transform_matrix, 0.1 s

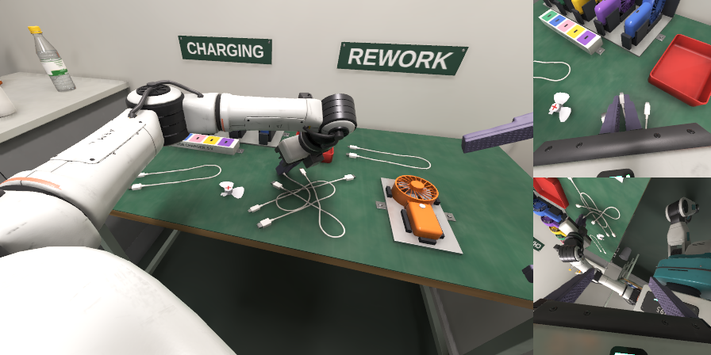R 408 -26 245, -36 80 -48, -77 -54 -34, 128. L 561 337 19, 20 54 -82, 94 -34 0, 11. Base. Head 39 39. Camera 137 54 399, 61 49 -63, 63 -78 0
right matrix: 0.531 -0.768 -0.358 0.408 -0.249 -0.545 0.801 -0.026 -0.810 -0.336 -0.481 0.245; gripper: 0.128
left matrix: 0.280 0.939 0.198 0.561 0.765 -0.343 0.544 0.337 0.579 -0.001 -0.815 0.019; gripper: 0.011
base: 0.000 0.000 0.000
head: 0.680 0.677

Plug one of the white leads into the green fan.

left matrix: 0.283 0.938 0.199 0.561 0.765 -0.346 0.543 0.337 0.579 -0.001 -0.816 0.020; gripper: 0.038
